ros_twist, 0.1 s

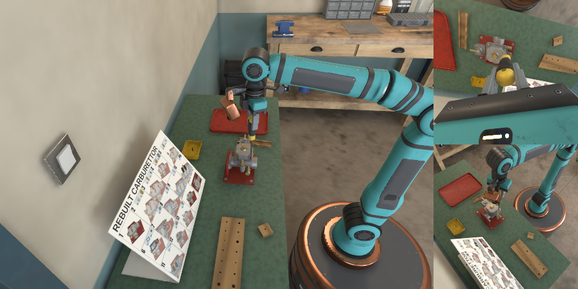R 555 104 285, 0 0 -100, -65 76 0, 31. Camera 338 846 871, 33 -67 -66, -91 -41 -4

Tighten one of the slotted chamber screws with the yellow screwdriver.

twist: {linear: {x: 0.000, y: 0.000, z: 0.000}, angular: {x: 0.00, y: 0.00, z: 0.00}}
gripper: {position: 0.022}
